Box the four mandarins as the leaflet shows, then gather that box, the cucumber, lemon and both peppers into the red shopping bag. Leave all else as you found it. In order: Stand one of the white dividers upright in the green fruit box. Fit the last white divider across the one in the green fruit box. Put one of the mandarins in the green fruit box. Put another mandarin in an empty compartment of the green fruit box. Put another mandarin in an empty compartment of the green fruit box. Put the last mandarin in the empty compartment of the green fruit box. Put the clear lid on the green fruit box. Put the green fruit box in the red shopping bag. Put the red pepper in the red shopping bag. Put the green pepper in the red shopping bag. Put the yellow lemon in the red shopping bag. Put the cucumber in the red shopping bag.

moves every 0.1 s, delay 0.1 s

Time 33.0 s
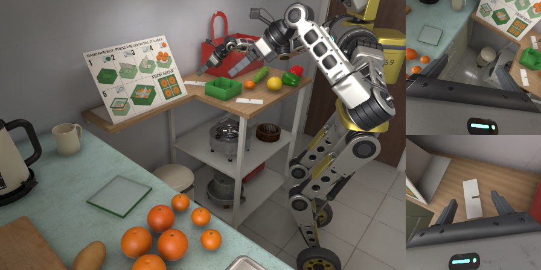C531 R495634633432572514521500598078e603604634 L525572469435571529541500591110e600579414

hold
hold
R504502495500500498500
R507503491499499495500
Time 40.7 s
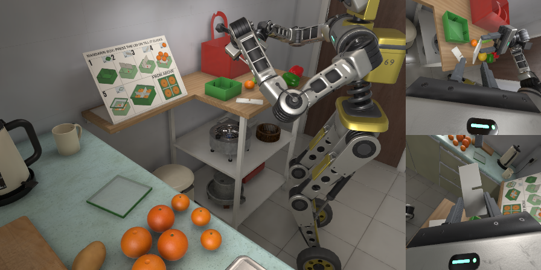C531 R547596568454545423422439512047e624593655 L538584544526560576569434528035e559593461

R505499494 L506506521493513488500
L504503512496508493500
L502501504499503497500
L500500500
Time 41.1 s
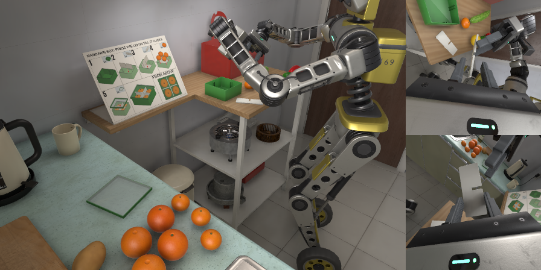C531 R549595565458545421422437505047e623593654 L541586553549560563562425522035e555591471

hold
hold
L505505502
L511510504499500500500
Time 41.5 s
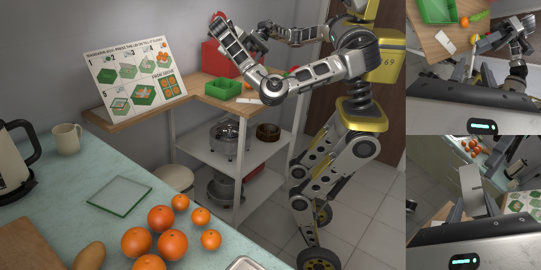C531 R549595565458545421422437506047e623593654 L541586553549560564562425522035e555591471

L512511505
L510509504
L506506502
L502502501
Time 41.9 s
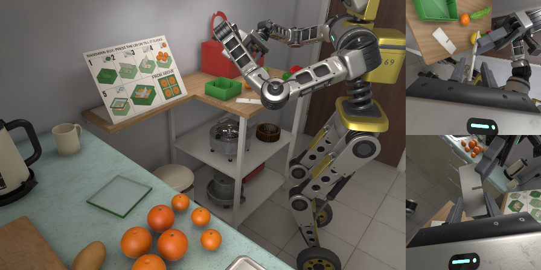C531 R549595565458545421422437506047e623593654 L546591554549560563562425523035e557594470

L500500500500501499500
L500499500500501500465
L500500500500500500500
hold
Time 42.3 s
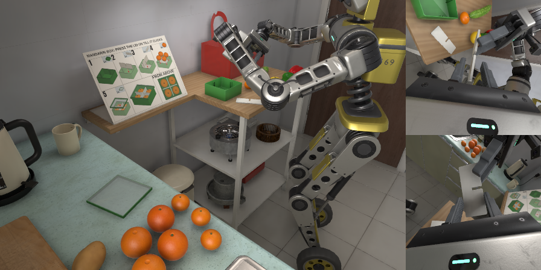C531 R549595565458545421422437506047e623593654 L546591554550560563562425523006e556594470

hold
hold
hold
R500500500500500500538
hold
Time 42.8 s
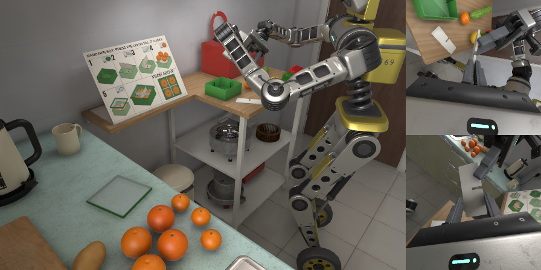C531 R549595565458545421422437506049e623593654 L546591554550560563562425523004e556594470

hold
hold
R503497505
R507492513
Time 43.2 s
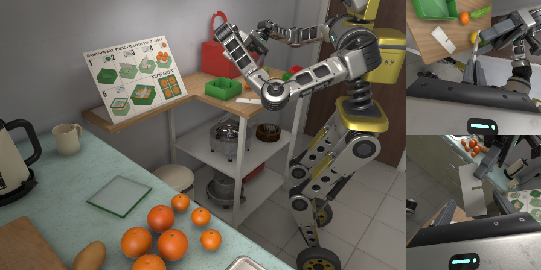C531 R549595565458545421422437505085e624593655 L546591554550560563562425523004e557594470

R513481518 L497500503499499502500
R518466518 L492502506498496506500
R521454512 L488508517496492512500
R521447502 L485519531494488519500
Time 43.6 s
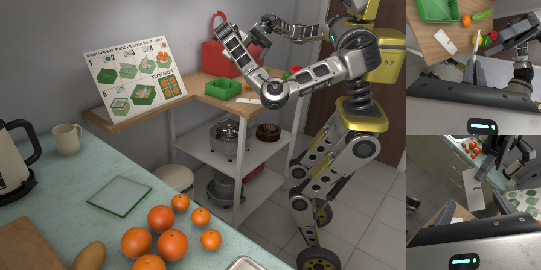C531 R555584573458545421422437506085e629586659 L544592557543564563565429527004e556593471

R519447497 L483526542492485523500
R517450496 L482529547492483526500
R514459496 L481529549492483527500
R510471497 L481529549491483528500e499498541
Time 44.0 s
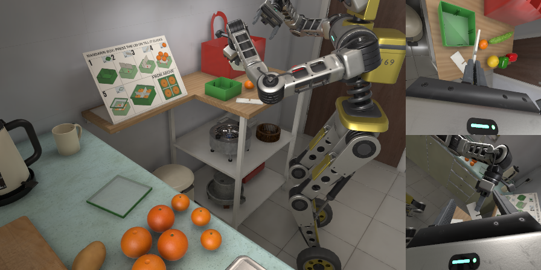C531 R563561572458545421422437505085e625577660 L536603575503580560577460550004e554590482

R506483499 L481527545492483526500
R502493499 L484524540493485524500
R500498499 L488521529495489518500
L494519516497494510500
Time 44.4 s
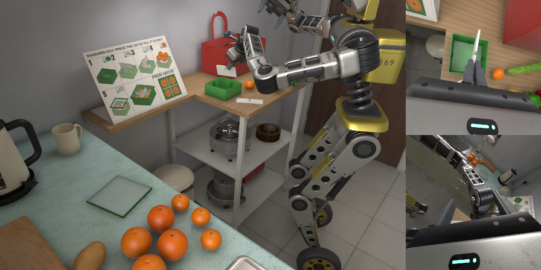C531 R566555571458545421422438505085e623575659 L529615594461580546572494570004e556590500

L497514506499497504500
L499507502
hold
hold
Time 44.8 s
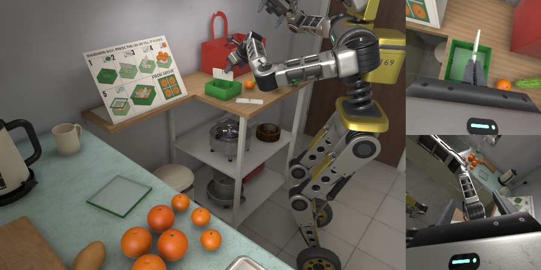C531 R565555571458545421422437505085e623575659 L528619597455578543569500573004e557591502

hold
L503500495500499500500
L505501491
L504502493
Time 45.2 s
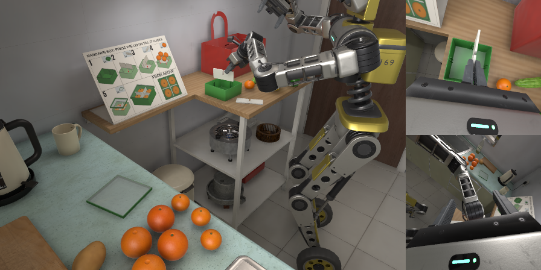C531 R566555571458545421422437505085e623575659 L529619595454578543568499573004e556592500

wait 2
L500500500
hold
L500503500
L500507500
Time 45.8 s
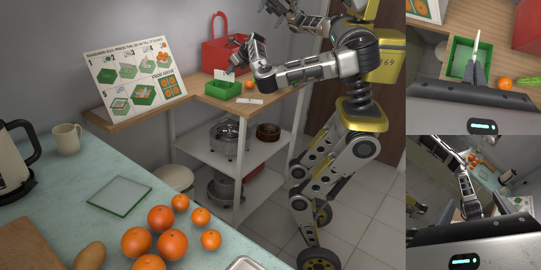C531 R565555571458545421422437505085e623575659 L530620594454578543568500573004e556592500

L499509499
L499507500
L498504502501500501500
L497502503501500502500
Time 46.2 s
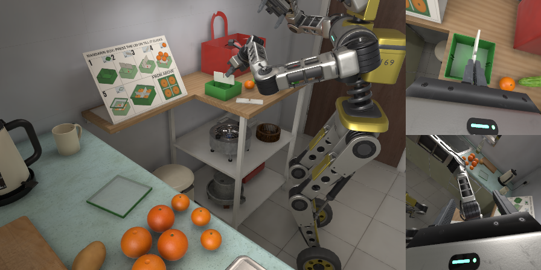C531 R565555571458545421422437505085e623575659 L529623594454578543568500573004e557594500

L499504501503499504500
L502507499505500506500
L502507498504500504500
L501505499
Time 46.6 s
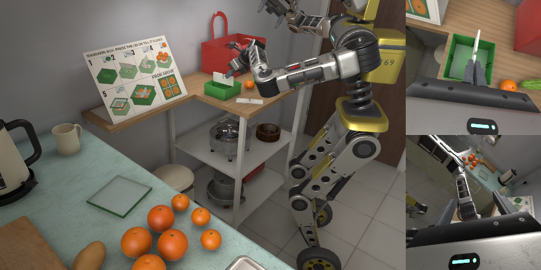C531 R565555571458545421422437505085e623575659 L529625594449572547568500574004e558597497

L500503499
L498502498
L497502497
L497502497
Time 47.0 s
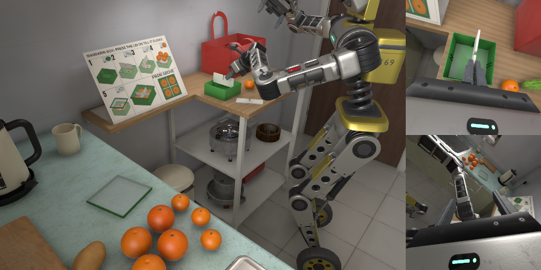C531 R566555571458545421422437505085e623575659 L529626594449572547568500574004e558597496

L498502498
L499501499
L501503500
L502505502
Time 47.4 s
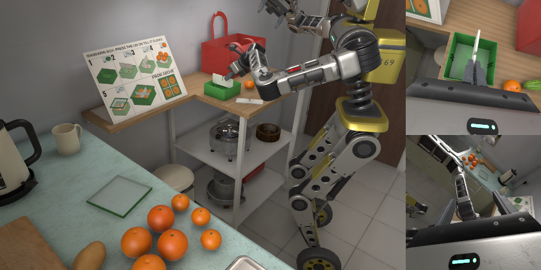C531 R565555571458545421422437505085e623575659 L528627593449572547568500574004e558598496

L502509502
L501513501
L499515500
L499516499
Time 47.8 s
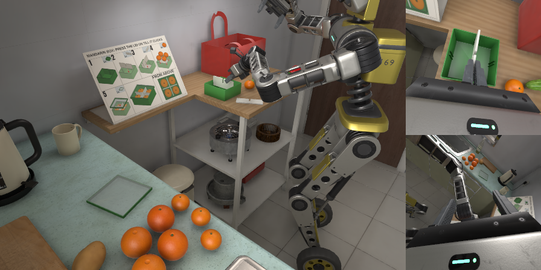C531 R565555571458545421422437505085e623575659 L529632594449572547568500574004e559600496

L500515500
L500513500
hold
hold
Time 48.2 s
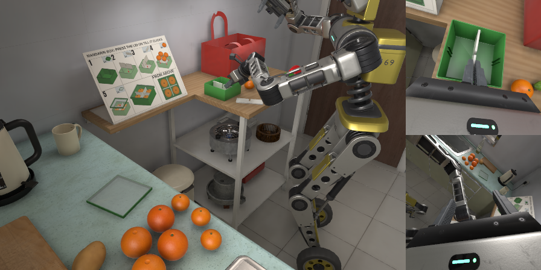C531 R566555571458545421422437505085e623575659 L529637594449572547568500574004e560602496

L500503499
hold
hold
L500500500
L499498501500500500518
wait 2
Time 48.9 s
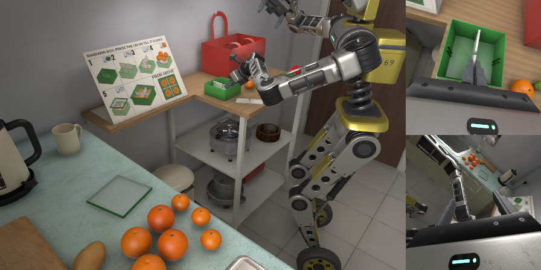C531 R565555571458545421422437505085e623575659 L528637594449572547568500574020e560602496

hold
L500498500
L501489499
L503478497500500500540
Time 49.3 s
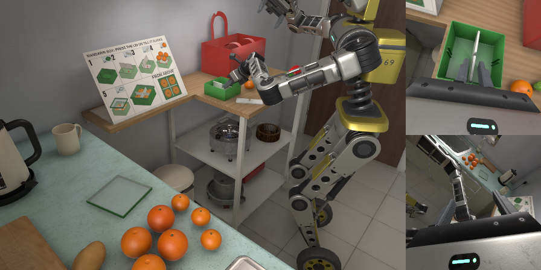C531 R565555571458545421422437505085e623575659 L529635594449572547568500574022e559601496

L508469491499499500540
L515465484499498500540
L527472474500496499516
L537485466499492498500
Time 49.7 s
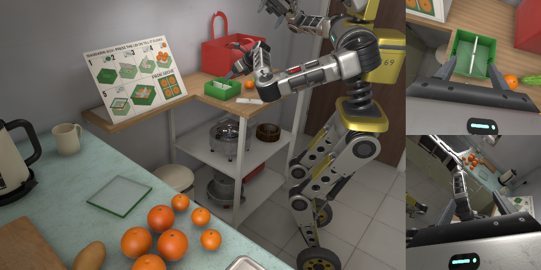C531 R565555571458545421422437505085e623575659 L536621587448572545565500576078e557597492

L543505468499484497500e500500498
L544521476498477497500e498492514
L540529484497474496500e500491528
L534530489498476496500e503493532
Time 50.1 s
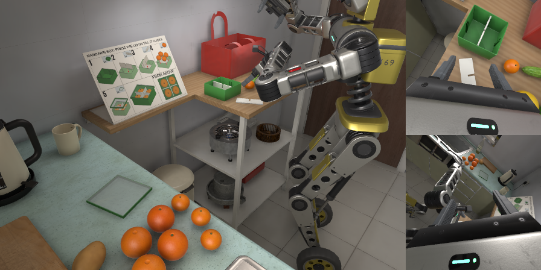C531 R565555571458545421422437505085e623575659 L554627576440576527540499592078e557596496

L524524492498481497500e504494527
L515517495498487498500e504496519
L508509498499494499500e502498510
hold
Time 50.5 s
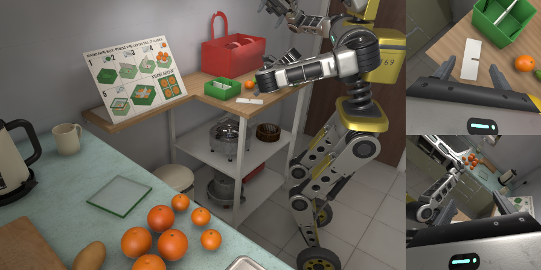C531 R566555571458545421422437505085e623575659 L561635573438577513520500598078e558594504

L501500500
hold
hold
hold
L499509500500499500500e499496501
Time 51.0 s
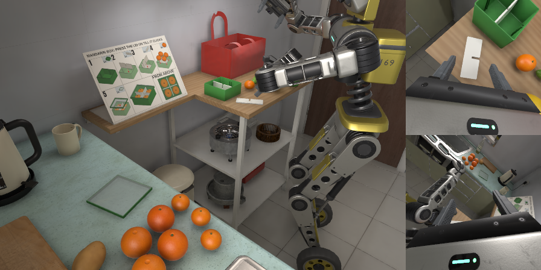C531 R565555571458545421422437505085e623575659 L561635573438578513520500598078e558594504

L498517499e498493501
L498520499500499500500e498493502
L498520499e499495503
L499517500e499495503
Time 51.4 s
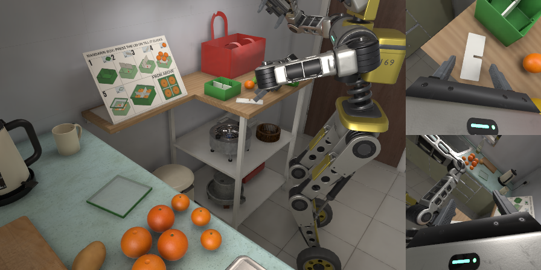C531 R565555571458545421422437505085e623575659 L561643573438578512519500598078e558591505

L499512500e500497503
L500506500e500498502
hold
hold
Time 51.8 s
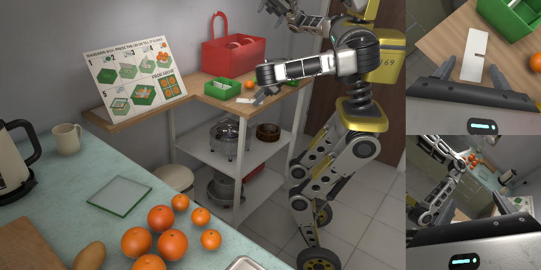C531 R566555571458545421422437505085e623575659 L560646573438577512519500598077e557590506

L500501500500500499460
L500501500500500499460
L500501500500500500460
L500501500500500500460
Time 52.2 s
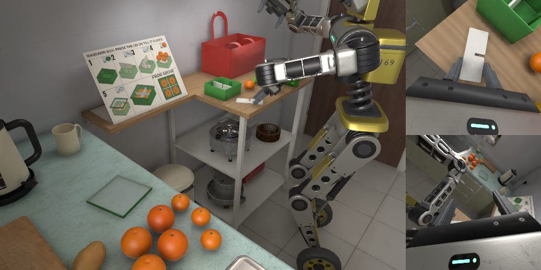C531 R566555571458545421422437505085e623575659 L560646573438578512519500598047e557590506

L500501500500500500490
L500501500500500500490
L500501500500500500490
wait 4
R495507506499501494460 L500490501e497488502
R490514513497502487460 L500478500499501500500e494472506
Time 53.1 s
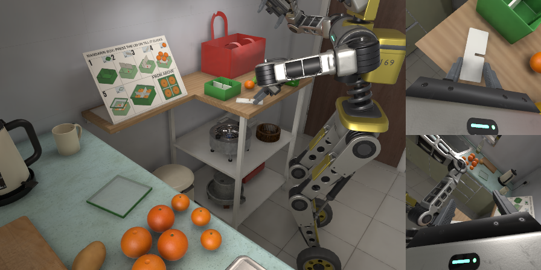C531 R565556572459546421420440506074e624575659 L560645573438578512519500598047e557588506

R485522521495504479462 L499465499497507504500e492457506
R481527526494505472500 L498458497494514508500e493454502
R479531530493505468500 L497463495490521512500e494458496
R477533531492506467500 L497471494488526515500
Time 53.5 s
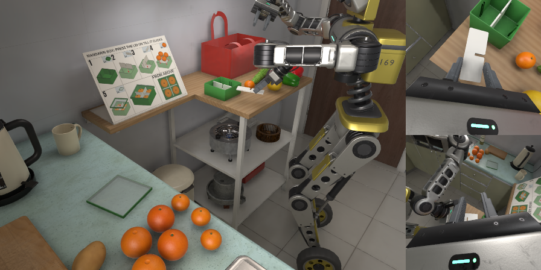C531 R557567583474552418404477516036e623578659 L560629572433572518537512592047e554570507

R476534532492506466500 L497475495487529516500
R477533531493506466500 L496476496487529516500
R479529529494505469500 L494476500487529516500
R481525525494505473500 L492476504487529516500
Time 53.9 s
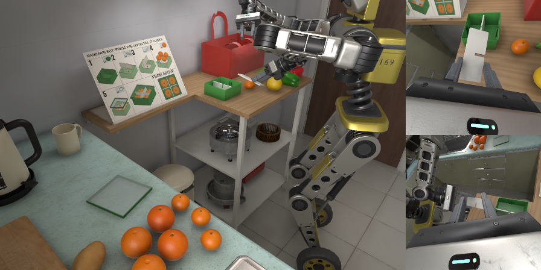C531 R547582597493550414407528524036e617581655 L558618570429559537566541563047e553554502

R486518519496504480500 L490476507487529516500e505462481
R491512512498502487500 L488476510488529516500e505468477
R495506506499501494500 L487476513488529516500e505473474
L485477515487530516500e508473475
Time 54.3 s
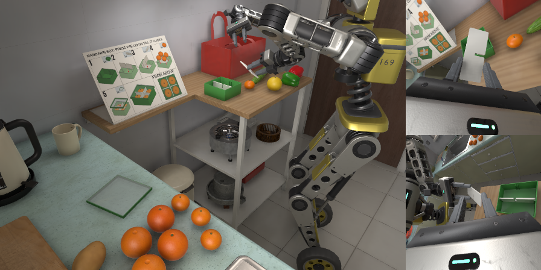C531 R543587603500546411417549525036e612582652 L553607575436551557572566521047e555540492

L484477518487530517500e511472479
L483477519488529516500e507483479
L483479518489526514500e502495479
L485482516490523513500e500500484
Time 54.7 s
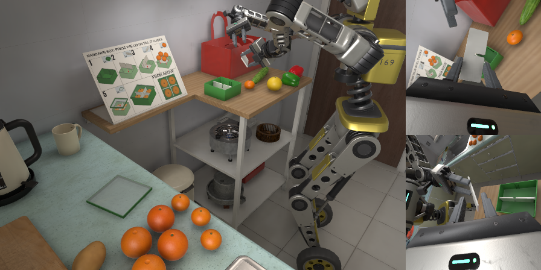C531 R543587603500546411417549525036e612582652 L545598582452550572553582479047e558532483

L489487512492518510500e500500491
L493491508495512507500e500499495
L496495504498506503500e500500498
hold
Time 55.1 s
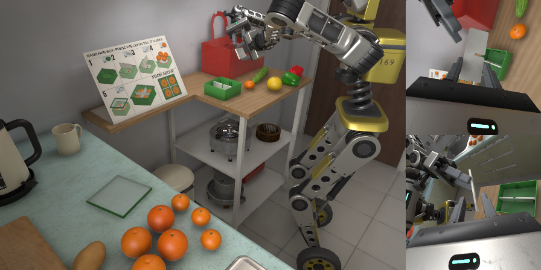C531 R543587603500546411416549525036e612582652 L542593586461551576538585463047e558532480

L501500500500500500500
hold
R500501499 L500501500
R501505494
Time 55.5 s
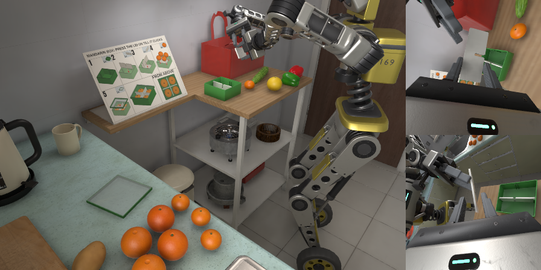C531 R543588603500546411416549525036e612582652 L542593586461551576538585463047e558532480

R503510490500501499500
R504511489
R503510490
R502506494
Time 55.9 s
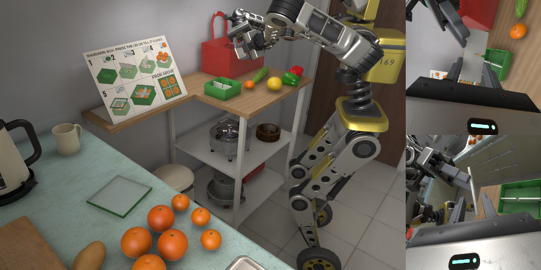C531 R544592598500546411417550526036e614585652 L542594586461551576538585463047e558532480

hold
hold
R500500501500500500465
hold
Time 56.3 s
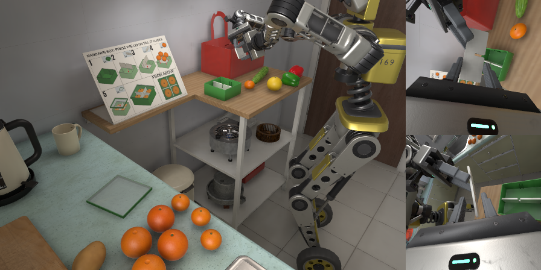C531 R544592598500546411417549526015e614585653 L542594586461551576538585463047e558532480

R500500500
hold
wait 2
L500500500500500500538
hold
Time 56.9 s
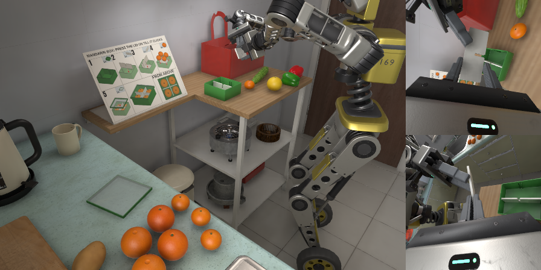C531 R544592598499546411417549527004e614585653 L542593586461551576538585463047e558532480

hold
hold
L503497496
L507492487e502500483
